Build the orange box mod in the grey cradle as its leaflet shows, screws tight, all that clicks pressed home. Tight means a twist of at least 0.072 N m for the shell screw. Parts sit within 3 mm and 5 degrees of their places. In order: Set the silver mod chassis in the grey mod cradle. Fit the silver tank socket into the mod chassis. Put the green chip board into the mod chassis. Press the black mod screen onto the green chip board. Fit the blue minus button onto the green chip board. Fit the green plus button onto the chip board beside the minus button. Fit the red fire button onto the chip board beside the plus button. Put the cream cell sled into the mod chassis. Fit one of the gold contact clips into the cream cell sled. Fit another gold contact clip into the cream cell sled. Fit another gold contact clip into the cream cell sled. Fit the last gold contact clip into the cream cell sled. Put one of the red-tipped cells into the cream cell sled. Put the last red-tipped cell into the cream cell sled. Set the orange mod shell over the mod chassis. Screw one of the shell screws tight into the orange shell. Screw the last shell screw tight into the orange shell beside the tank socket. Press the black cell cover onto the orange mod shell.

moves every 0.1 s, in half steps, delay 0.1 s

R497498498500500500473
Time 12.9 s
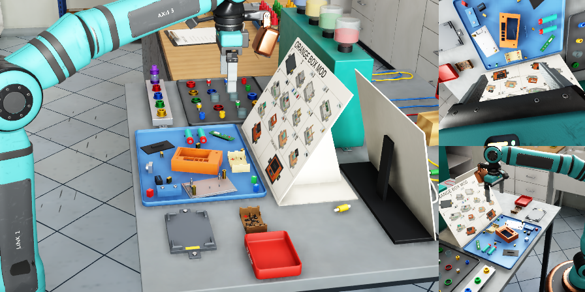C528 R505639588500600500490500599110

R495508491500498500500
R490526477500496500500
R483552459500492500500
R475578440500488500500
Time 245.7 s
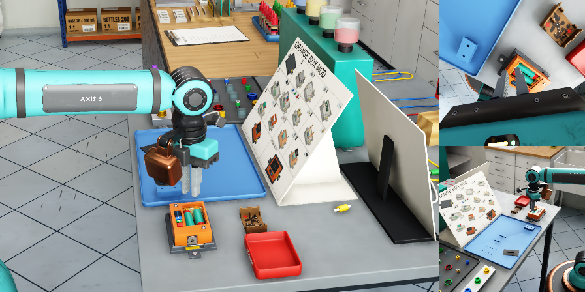C528 R483679532500600499590500457015

R470498591501418498500
R472498589503418500500
R472498589502418501500
R473498590502418501500
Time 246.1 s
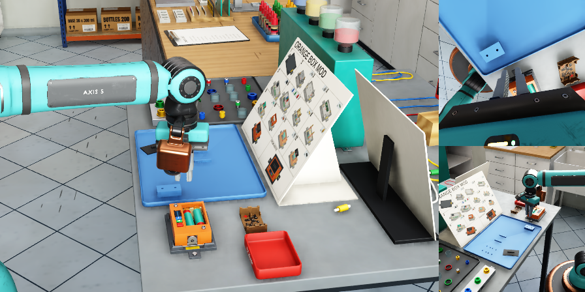C528 R479679548500600500600500503015

R473498590500418500500
R472498589502418501500
R472498589502418501500
R472498589503418500500
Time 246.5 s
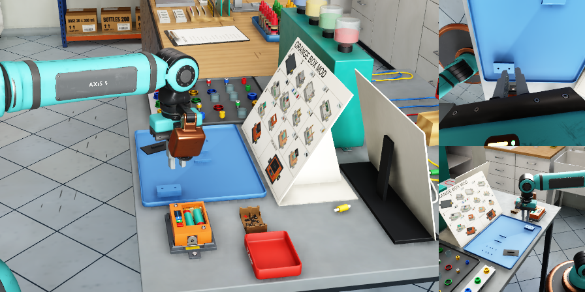C528 R475679561500600499590500544015

R473498590503418500500
R473500590503418500500
R473500590500418500500
R472498589500418500500
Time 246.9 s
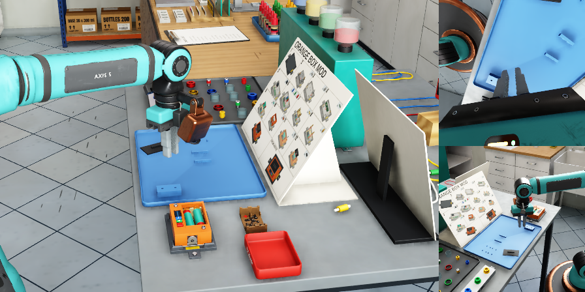C528 R470679578500600500554500584015

R472498589502418501500
R472498589502418501500
R473498590502418501500
R473498590502418501500
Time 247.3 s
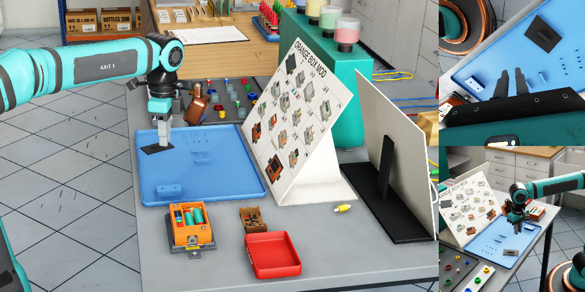C528 R466679591500600499515501599015

R473498588502418501500
R474500586503420500500
R476504577503426500500
R481516561502444501500
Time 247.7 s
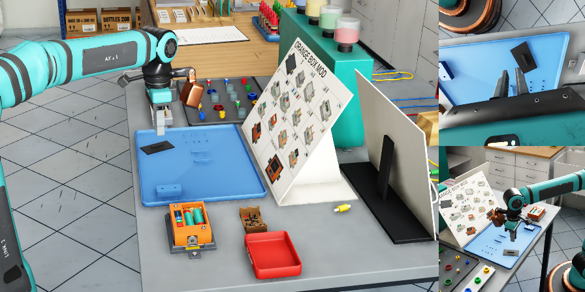C528 R461680608500600500463500593015

R487526540500462500500
R491524521500480500500
hold
hold
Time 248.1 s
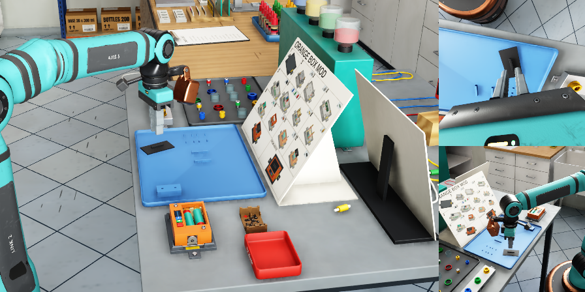C528 R460683613500600499448501585015

hold
R500498497
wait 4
R498496496
hold
hold
R500498497
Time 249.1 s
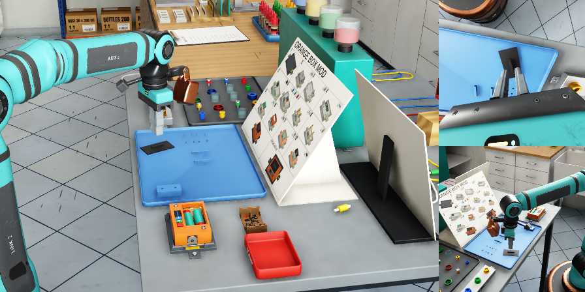C528 R460684613500600500448500585015

hold
hold
R498516496
R496532495
R498546496
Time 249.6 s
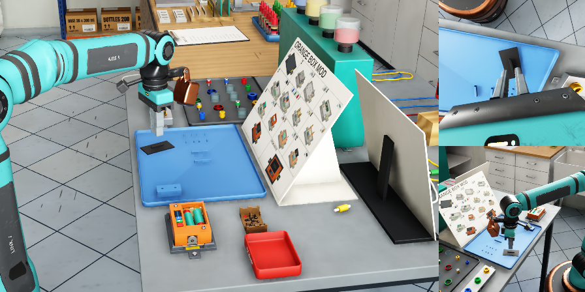C528 R460686613500600500448500585015

R497546498
R498538499
R498526499
R498514496
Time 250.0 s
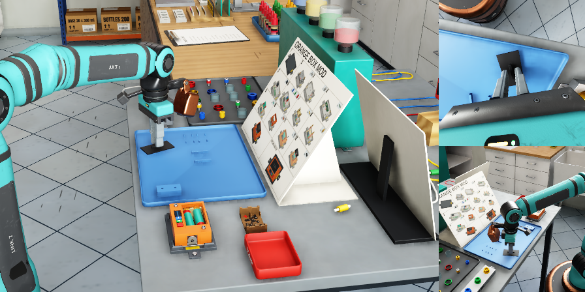C528 R460693613500600500448500585015

hold
hold
R498498499500500500485
hold
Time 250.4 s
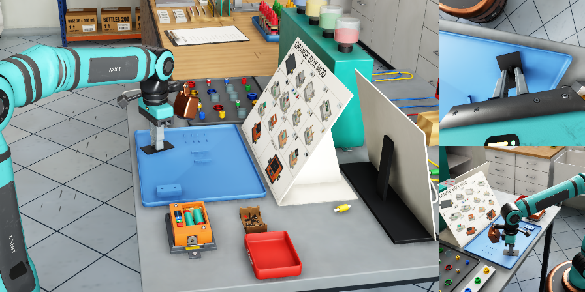C528 R460694613500600500448500585009

hold
hold
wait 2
R498472499
R500446497
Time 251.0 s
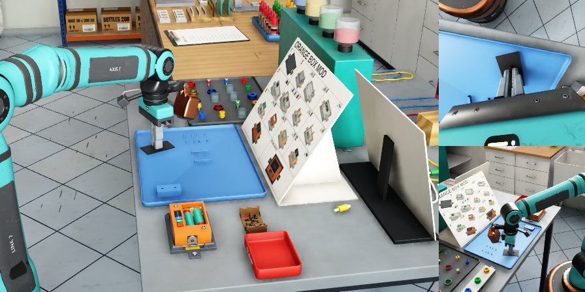C528 R460694613500600500448500585005

R500422490500498500500
R503420477500494500500
R509440452500484500500
R517464425500474500500
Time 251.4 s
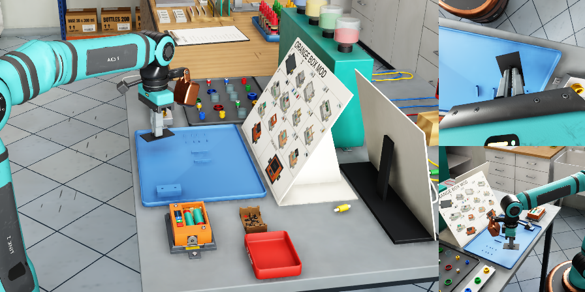C528 R461681610500600500445500584005

R525484398500464500500
R532494380500458500500
R533496372500456500500
R534498367500454500500
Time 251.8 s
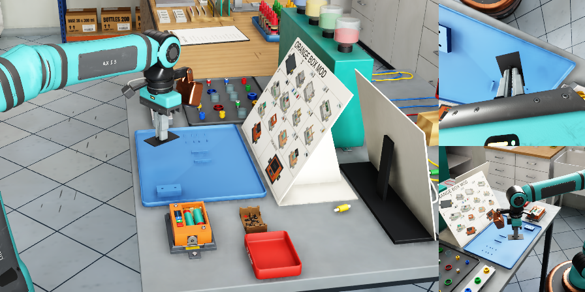C528 R465680594500600500430500572005

R533498369498454499500
R534498367498454499500
R534498367498454499500
R534498367498454499500
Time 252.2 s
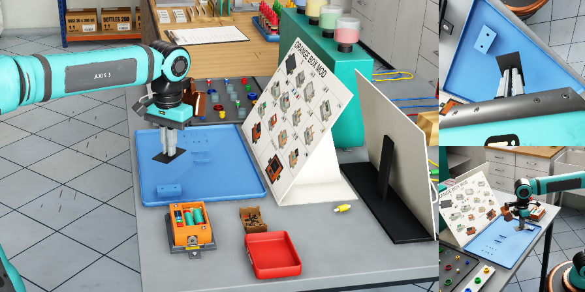C528 R472680570499600500412499548005

R533498369498454499500
R535498370498454499500
R535498370498454499500
R536498368498454499500
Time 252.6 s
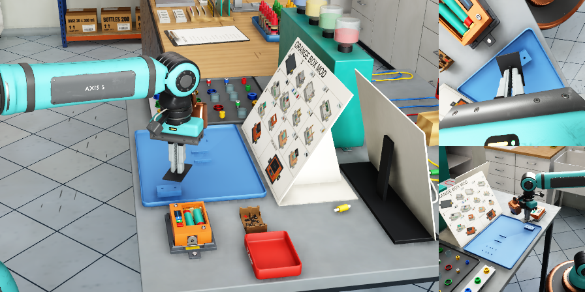C528 R477680548500600500403499523005

R535498370498454499500
R532498373498456499500
R530498386498460499500
R525500406498468499500
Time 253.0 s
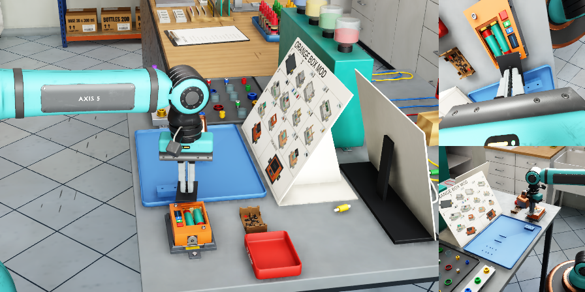C528 R483680527500600501400500497005

R518508431498476499500
R513516454497484500500
R507516475
hold
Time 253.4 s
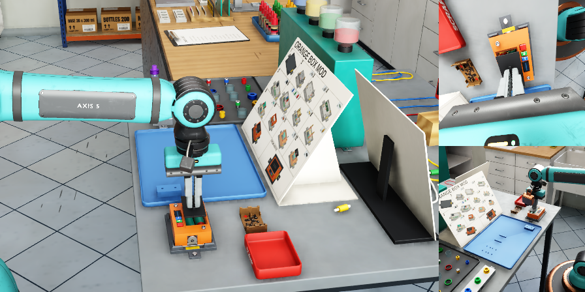C528 R486682518500600500401500486005

hold
hold
R497498500
hold
R496498502
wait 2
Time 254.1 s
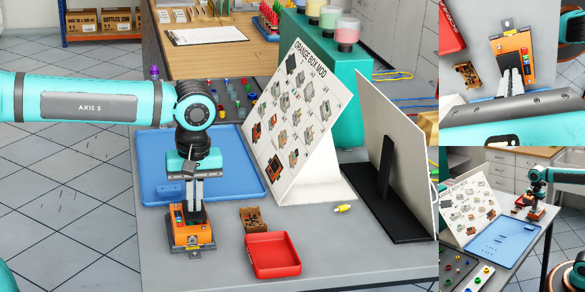C528 R486682518500600500401500485005

hold
R497500500
R498502499
R498508499
R498510499
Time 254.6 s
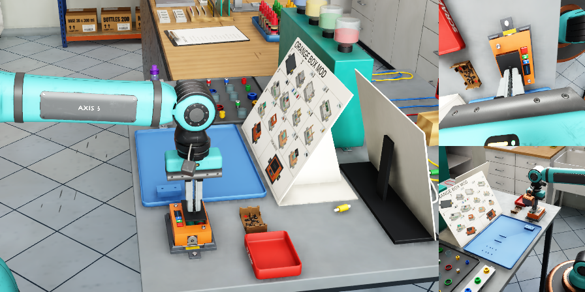C528 R486683518500600500401500485005

R497512500
R497512500
hold
hold
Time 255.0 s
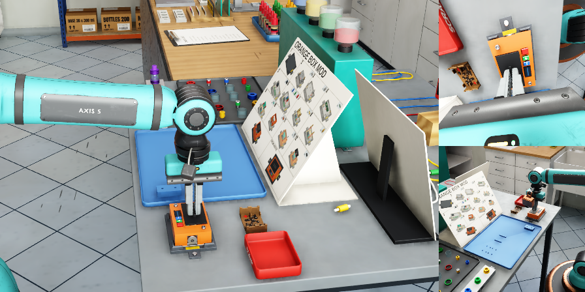C528 R486685518500600499401500485005

hold
hold
hold
hold
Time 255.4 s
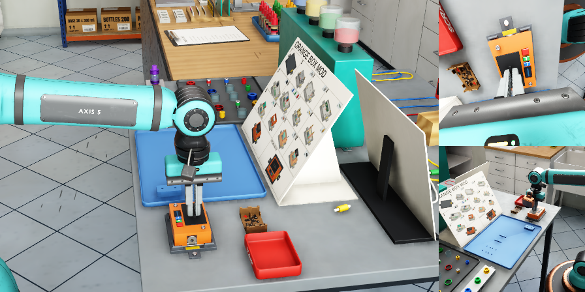C528 R486685518500600500401500486005

R500500500
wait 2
R498506499
R498512499
R498518499
R498524499
hold
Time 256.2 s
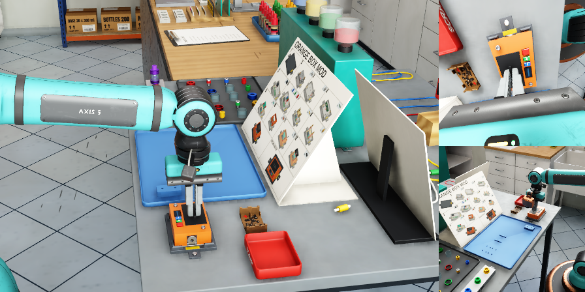C528 R486686518500600500401500486005

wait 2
R498512499
R498502499
R498500499
R498500499500500500510
R498500499501500498509
hold
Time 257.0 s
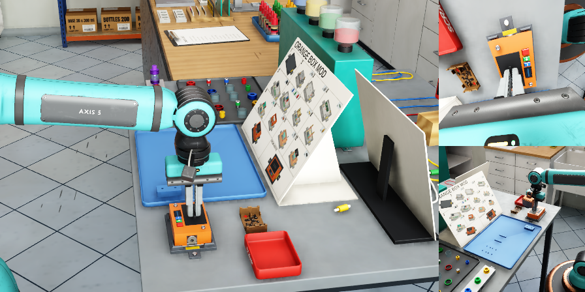C528 R486686518500600500401500485014

hold
hold
hold
R498476499
R496452499
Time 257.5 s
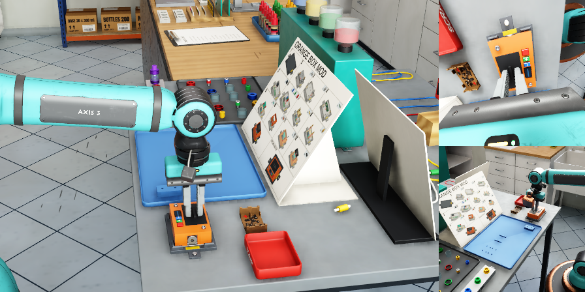C528 R486685518500600500401500485014

R484424498
R470410497500500500540
R452406493500500500540
R441410492500500500540
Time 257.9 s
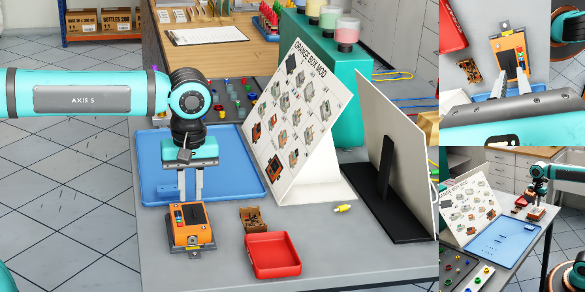C528 R482672517500600500401500485043

R442424490500500500527
R452444493
R471466495
hold
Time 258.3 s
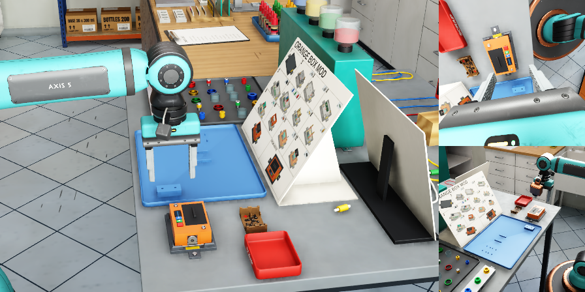C528 R474661516500600500401501485070

hold
hold
hold
hold
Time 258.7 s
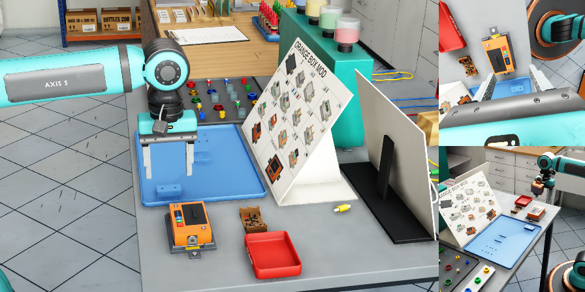C528 R473661516500600500401500485070

hold
hold
hold
hold
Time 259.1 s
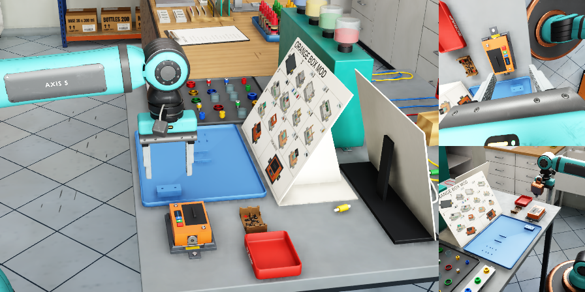C528 R473661516500600500401500485070

done
